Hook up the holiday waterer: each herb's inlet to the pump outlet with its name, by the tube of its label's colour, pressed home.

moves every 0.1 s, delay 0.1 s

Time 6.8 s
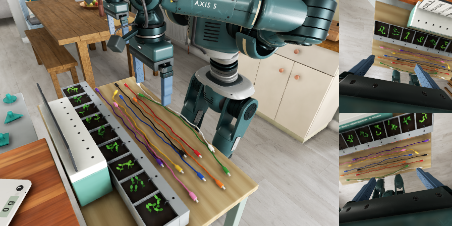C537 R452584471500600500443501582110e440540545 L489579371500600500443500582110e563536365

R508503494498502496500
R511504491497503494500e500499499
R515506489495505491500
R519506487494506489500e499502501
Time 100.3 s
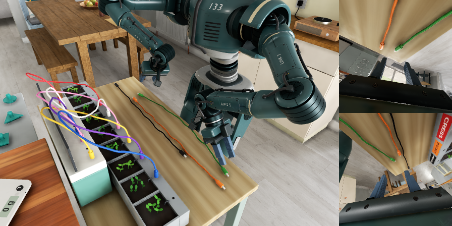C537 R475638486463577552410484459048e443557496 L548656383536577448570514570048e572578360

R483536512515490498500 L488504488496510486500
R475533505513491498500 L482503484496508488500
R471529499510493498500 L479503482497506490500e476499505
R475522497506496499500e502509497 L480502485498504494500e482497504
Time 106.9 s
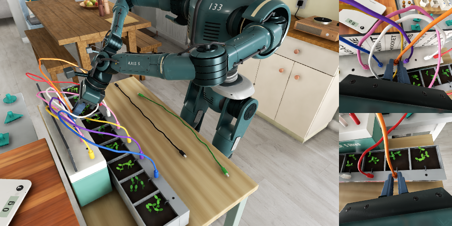C537 R412643479454577455430500572012e446570572 L421622402438577484475500597012e523567380

R499500499
hold
hold
hold
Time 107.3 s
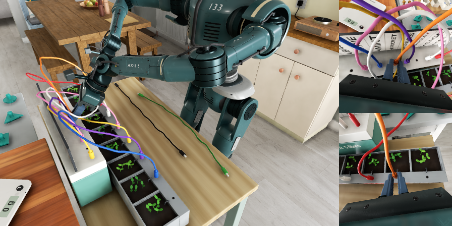C537 R412643478454577455430500572012e445570571 L420623402438577484475500597012e523568380

hold
hold
hold
hold
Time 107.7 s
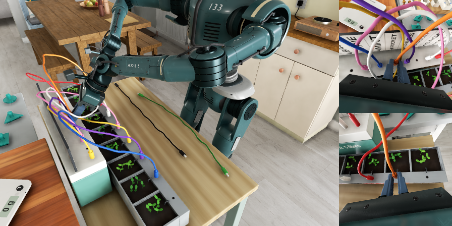C537 R412643478454577455430500572012e445570571 L420623402438577484475500597012e523568380

hold
R500502501 L499501500
R500504501 L498503499
R499507501 L499505500
R500508500 L500507500
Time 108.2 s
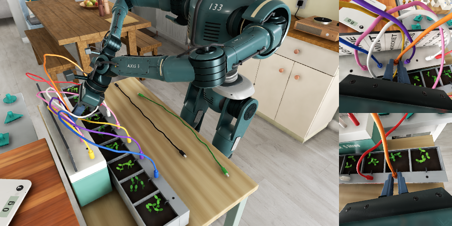C537 R412644479454577455430500572012e446570571 L420624401438577484475500597012e522569381

R501508500 L500507500e499501501
R500507500 L500507500e499500501
R500509500 L500508500
R501512501 L500508500
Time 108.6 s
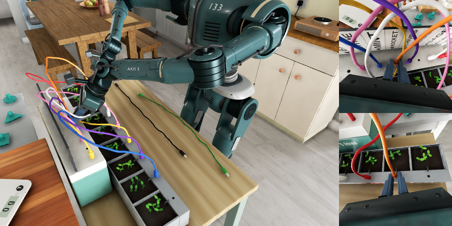C537 R412648479454577455430500571012e445572570 L420627401438577484475500597012e522569381

R501514501501500499500 L500509500
R502514501 L500508500
R502512502502500498500
R502513502
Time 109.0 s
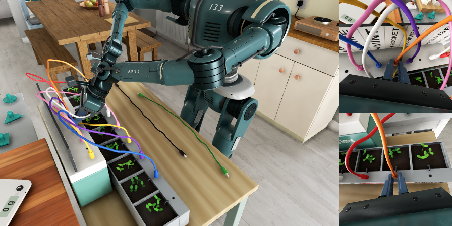C537 R412650479453576455430499571012e445573569 L420628401437576484475500597012e522571381

hold
hold
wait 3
R501510501502500497500 L500508500
R501506501501500498500 L500510500
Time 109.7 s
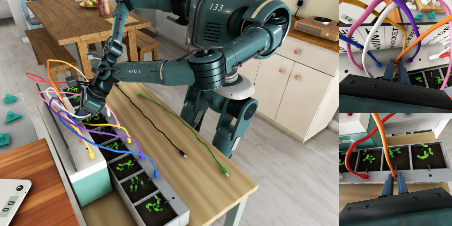C537 R412650479453576455430499571012e445574569 L420629401437576484475500597012e522571381

R500504500501500499500 L500514500501500497500
R500502500500500500500 L500515500
R500501499 L501516500
L501518500
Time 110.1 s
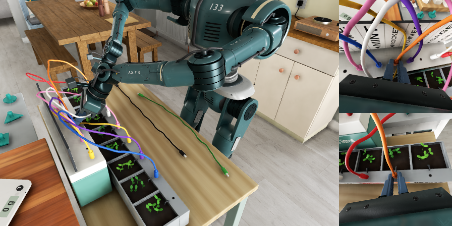C537 R412650479453576455430499571012e445574569 L420630401437576484475500597012e522572381

L501518500501500496500
hold
hold
hold
hold
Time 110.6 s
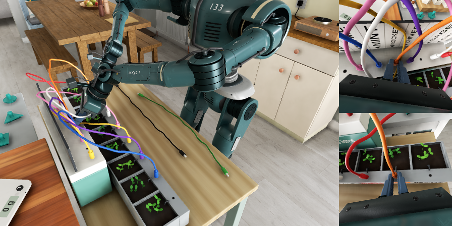C537 R412650479453576455430499572012e445574569 L420630401437576484475500597012e522572381

hold
L500513500501500497500
R500501500500500500510 L500508500500500498510
L500504500500500499500
L500502500
L500501502
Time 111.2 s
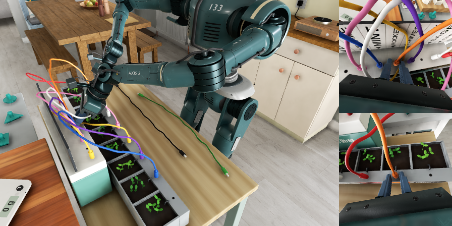C537 R412651479453576455430499572022e445574570 L420630401437576484475500597022e522572381

R500499500 L500500502500500500500
R505496504 L502491501
R512492509 L506480501e504486495
R522492518501500500500 L512467503500501499500e507477491
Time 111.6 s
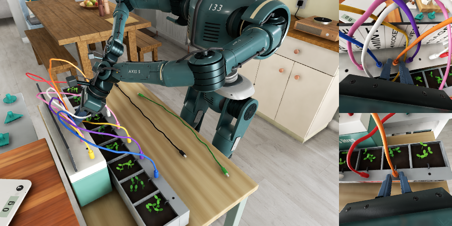C537 R413649480453576455430499572022e446574571 L420627401437576484475500597022e523571381

R531495526503498500500 L518460504499502497500
R536498531508495499500 L521455505497504493500
R535499532512493498500 L522452505496506489500
R528501530514491498500 L526453506495508487500
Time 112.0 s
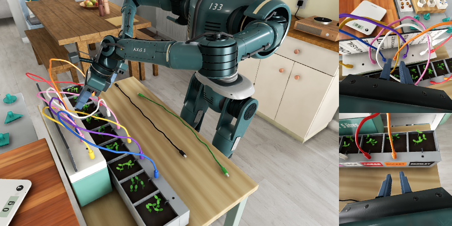C537 R427647492455580459427494568022e453571580 L428609404442580484480504598022e527560377

R519503527515490498500 L530456507494509486500e508466501
R514503524516490498500 L535464509494509485500
R511504523516490498500 L538473511494509484500
R509504522516490498500 L539486511494509484500
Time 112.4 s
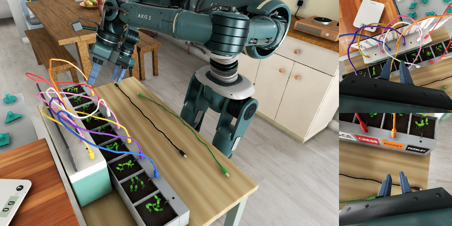C537 R435648503462588472418482554022e459569587 L442592407457589484495515599022e530546377

R508504520517489499500 L540496510494509484500
R508504519517489499500 L541502510494509484500
R509505518516490498500 L542506510494509484500e505491500
R508505516516490498500 L543510510494509484500e504493500
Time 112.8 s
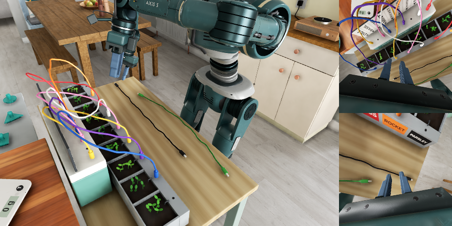C537 R438650512467594490410472534022e459569587 L460590412476595480513523597022e532541377

R508505516517490498500e489499489 L544514510494509484500e503497499
R507505515517490498500e488498488 L543520510495509484500e500501499
R506504514516490498500 L542524509495509485500
R506505514516490498500 L541528509494509485500
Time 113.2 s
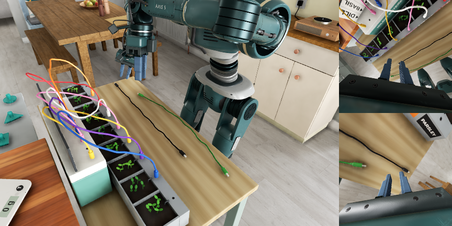C537 R442652519470595508406469512022e455569584 L478597417495597474531526591022e534539377

R505505513516490499500 L541531509494509484500
R504505512516490499500 L539534508494510484500
R503505511516489498526 L537535507494509485526
R504505511517489498500 L536536505494509485500e485515508
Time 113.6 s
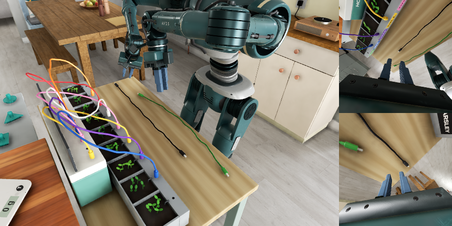C537 R444654524469592526405471490022e450570577 L496611420513593465550525583022e530544377

R504504512517490499500 L535537504495509485500e484517510
R504504512516490499500e491510484 L532537503495509485500
R504504511516490498500e491510483 L529537502495509485500
R502505509516490498500 L524538500494509485500
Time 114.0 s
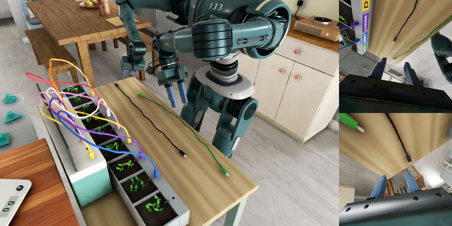C537 R446656529466584543408478469048e445573570 L510627422527585454565518573048e523552381

R497504505516490498500 L518539495494509485500
R489504499516490498500 L508539489494509485500
R482504493516490499500 L499538484495509485500
R476503487514491499500 L489536478495508487500
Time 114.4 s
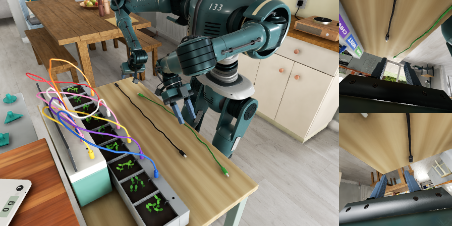C537 R443658530460572556413491451048e441577559 L516644419539572443578508562048e516565388

R473503483511493499500 L483533475496507490500
R476502484507496499500 L483525478498504495500
R482502488503498500500 L486516484499502498500
R490501494 L492508492
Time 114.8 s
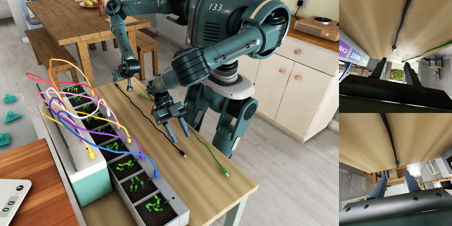C537 R432659524456564563418500443048e437579547 L510657409543564436583500556048e514574392

hold
L500500500
hold
hold
hold
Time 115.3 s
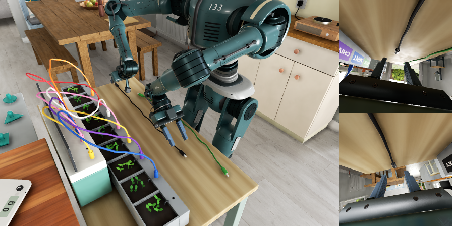C537 R431659523455564563418499443048e437579546 L509658408543564436583500555048e514576392

R499503503500501500472 L501503498500499500472
R497506505 L503506496
R494510509 L506511493
R493513511500501500500 L506514491e503504497
R494515509 L505516492
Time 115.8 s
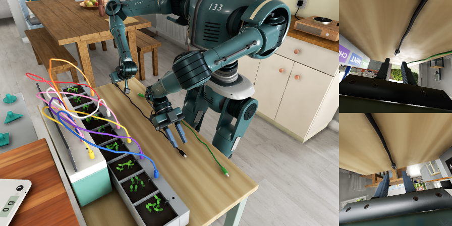C537 R430661525456564563418499443030e437579547 L510661406543564436583500556028e515577391

R497515505 L503515495
R499513502 L502513498
R499510500500500500480 L500510499500499500480
R500506500 L500506500
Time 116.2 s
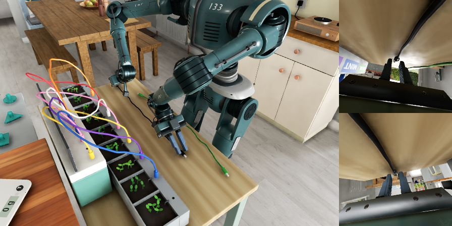C537 R428667528457564564417499444020e438582547 L511667404543564436583500556020e515580391

hold
R499502499 L500502501
L500502501501500500500
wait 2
R499498499 L500498501
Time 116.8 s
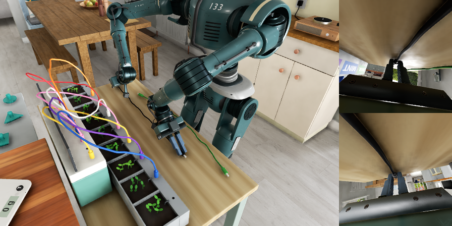C537 R428669528457563564417500444012e438583546 L511668403544563436582500557012e515581392

R499494499e499494502 L501493501
R500486501499500500500e499489506 L501482502501500501500
R502480503498501500500e501487514 L502473504501499502500
R504478508494504500500e504483525 L503464509502496505500
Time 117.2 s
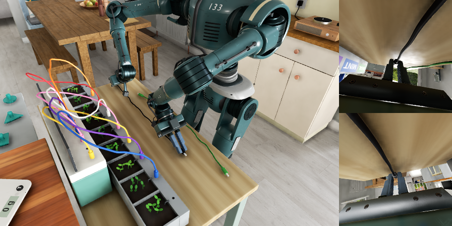C537 R428666528457564563417499444012e438580548 L512665404543565437582500557012e516579390

R506478512491507501500 L505456513503494509500
R506479513488508501500 L503452514504493511500
R506481513487509502500 L500451514504492512500e513463486
R503483511486509502500 L495452514505491512500e513463490
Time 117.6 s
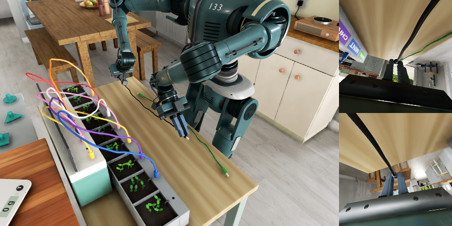C537 R430656532461572558413492452012e441573561 L513647409539573443578507563012e519565383

R500486509485509502500 L490453514505491513500
R498490507485510502500 L484454512505491514500
R496493505485510501500 L479456510505491514500
R494495502485510501500 L473459509506491514500
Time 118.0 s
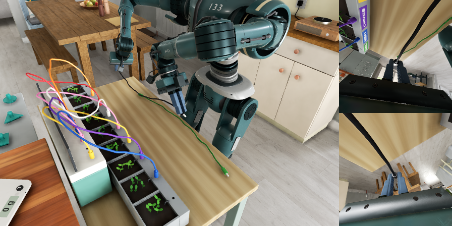C537 R430650537467582546407480468012e450569578 L509626415530583453566517573012e526550379

R494497500485510502500 L469461509506491514500
R492498498485510502500 L465463508505492514500
R492498497484510502500 L462465507505492514500
R492498495484510502500 L460467507505491514500
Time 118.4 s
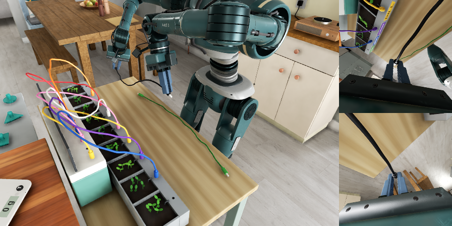C537 R428648537471591531404473488012e459568587 L496608418516592464552523582012e530542379

R492499493485509501500 L458468507505491514500e498486508
R491499492485509501500 L456472506505491515500e496488509
R492498491484510502500 L454478506505492515500e494493509
R492497488485510502500 L450485505506492515500e490499510
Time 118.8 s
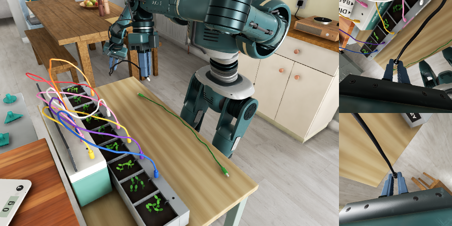C537 R424648534472595513405471508012e465567592 L478594421501596472535526590012e529536382

R492497486485510502500 L447492503506491515500
R492497484485510502500 L445499501505491515500
R493496482484510501500 L444504501505492515500
R492495480484509501500 L444508501505492514500
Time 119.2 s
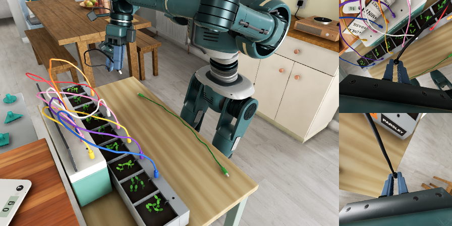C537 R420646528470595495409472530012e468568594 L455590423483596479517523596012e524537387

R492494478485509502500 L445513500505492514500e482514515
R492495477486509502500 L448520500505492514500e484517514
R491495477486509502500 L452526499505492515500e485522511
R489495477485509501500 L459532497505492515500e489525506
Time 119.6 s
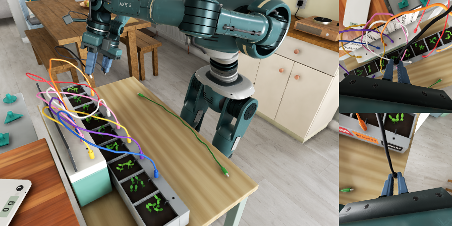C537 R417644519466591478415479548012e467567594 L432595423466593483500518598012e516544393

R486496475484510501500 L467537496505492515500e492526502
R480499474485510502500 L474540496506492514500e495528499
R475502474486509502500 L478539496506492514500e498525498
R473503475487508502500 L481537496505493512500
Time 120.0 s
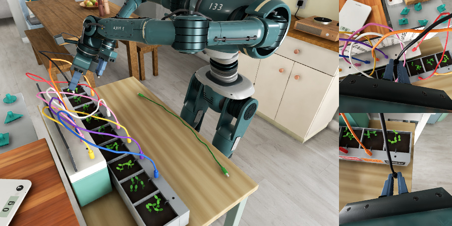C537 R410642508460584464423490563012e463567591 L416609421449585485485508598012e512555395

R474503478489507501500 L485533497503495510500
R481503484494504501500 L489524498502497506500
R488502490498502501500 L493514498
L498507500
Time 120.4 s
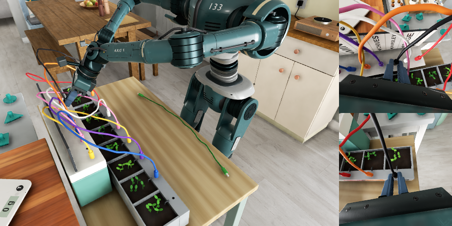C537 R400644499455577456430500571012e455568583 L409622419438577484476500597012e510564396

L500502500500500501500
R500500500
hold
hold
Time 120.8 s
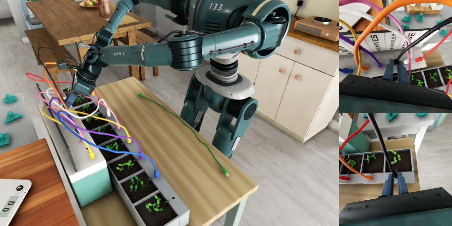C537 R399644497454577456430500572012e454568582 L409624419437576484475500597012e510566396

hold
hold
hold
hold
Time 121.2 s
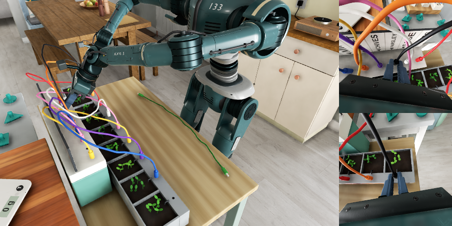C537 R399644497454577456430499572012e454568582 L409624419438577484475500597012e510566396

hold
R500502501 L500502500
R500504501 L499504500
R500506501 L499506500
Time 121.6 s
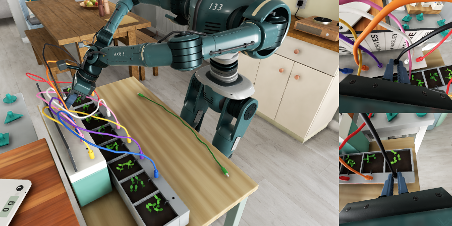C537 R399645498454577456430499572012e454568582 L409625419438577484475500597012e510566396

R500507500 L500508500
R500508500 L500508500
R500509500 L500508500
R500511500e495499495 L500510500500500499500
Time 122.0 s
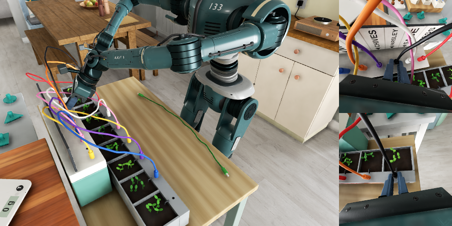C537 R399648498454577456430499572012e453569581 L408628419438577484475500597012e510568397

R501514501500500499500 L500514500
R501516501501500497500 L501518501501500498500
R502517501502500497500 L501519501501500497500
R502516501 L501520501
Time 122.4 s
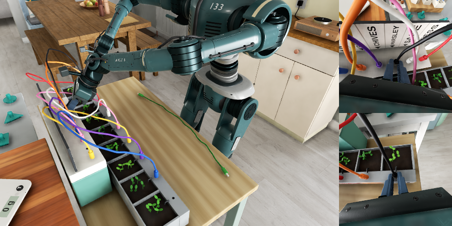C537 R399651498453576455430500572012e452569580 L408630419437576484475499597012e509570398

L501518501501500496500
R502514502
hold
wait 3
R501510501502500498500
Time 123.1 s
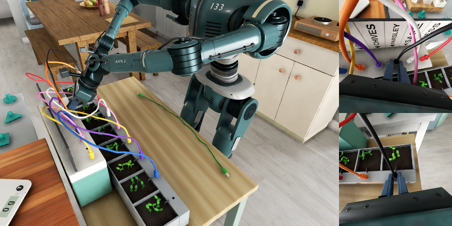C537 R399651498453576455430499572012e452569579 L408631419437576484475500597012e509571398

R501506501501500499500 L501519501
R501504500 L501520501
R500502500500500499500 L501521500
R500501500
hold
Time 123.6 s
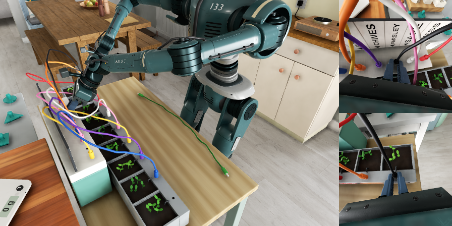C537 R399651498452575455430499572012e452570580 L408631419437576484475500597012e509571398

hold
hold
hold
L501514501501500497500e499502503
R500501500500500500510 L501509500501500498510
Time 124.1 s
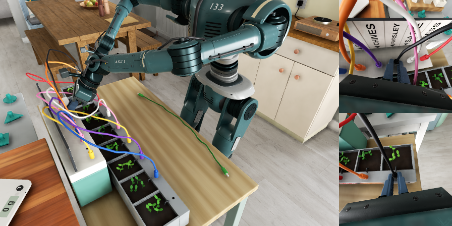C537 R399651498453575455430500572012e452570580 L408631419437576484475500597012e509571398

L500505500500500499500
L500501498
L501501497500499500500
R501500500 L501499498
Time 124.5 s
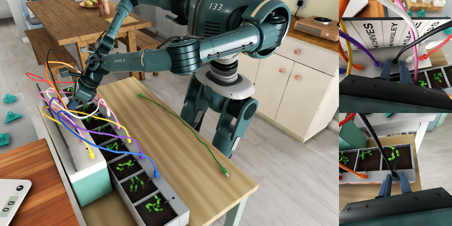C537 R399651498453575455430500572022e452569580 L408631419437576484475500597022e509569398

R504497503 L502493500
R508493507 L504484501
R517492514501500500500 L509473502500501499500
R527494521502499500500 L514465503499501498500e508473489
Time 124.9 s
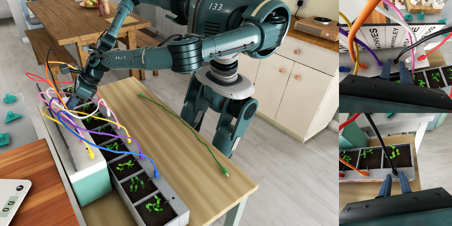C537 R401649500453576455430499572022e454569582 L410626419437576484475500597022e510567396

R535497527505496500500 L519458504498503495500
R538499530508493500500 L521454506496505492500
R537500528512491500500 L524453505495507490500
R534501524514490501500 L527456504494509488500
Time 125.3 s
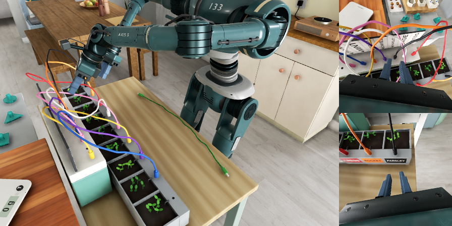C537 R416647512455579459426493566022e467568594 L418607421443580484481506598022e514555392

R530502519514490501500 L532461501494509487500e512470495
R526503515514489500500 L538468500493509487500e514472494
R525504510515489500500 L542479498493510487500e515479491
R524504506515489501500 L543490496494510486500e515485490
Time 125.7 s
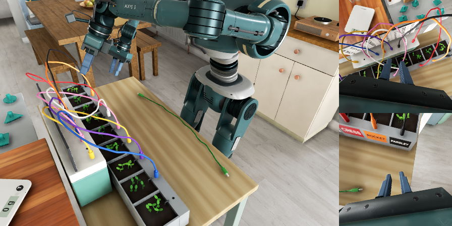C537 R429648520460587470416479550022e475566599 L433591422456588483497517598022e519542389

R521503502515489501500 L544498494494509486500
R519504499515489500500 L546502493493509486500
R517504497515489500500 L548504493493509486500
R515504495515489501500 L549507493493509486500
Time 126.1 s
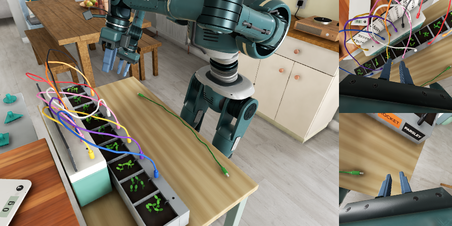C537 R438650521463591484410469530022e472567597 L453590420472594480515525596022e526537384

R515504493515489501500 L549510492494510486500
R515504493515489500500 L549513491494510486500e517497488
R514504492515490500500 L549517491493509486500
R513505492515490501500e467507467 L548520491493509487500
